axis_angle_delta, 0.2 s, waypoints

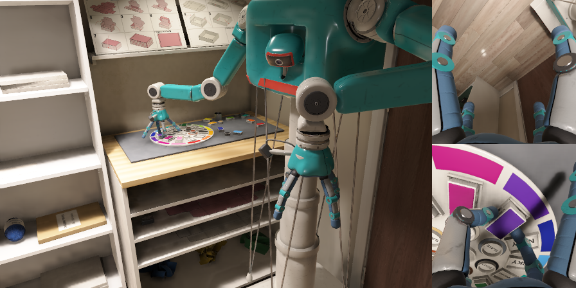R 332 -625 36, 0 0 -100, 4 -100 0, 26, tips 0 -18 123, 90 0 114, 0 21 123, -90 0 114. L 344 424 198, 0 0 -100, 0 -100 0, 126, tips 0 73 123, 73 0 123, 0 -73 123, -73 0 123. Base. Camera 753 869 550, -40 -85 -35, -90 44 -4

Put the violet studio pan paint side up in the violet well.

right position: -0.3 0.1 0.7; rotation: -0.01 0.02 1.00 0.9; gripper: 3.2; thumb: 0.0 -0.3 0.0; index: 0.0 0.0 0.0; middle: 0.0 0.4 0.0; ring: 0.0 0.0 0.0
left position: 0.0 0.0 0.0
base: -0.1 0.0 0.0
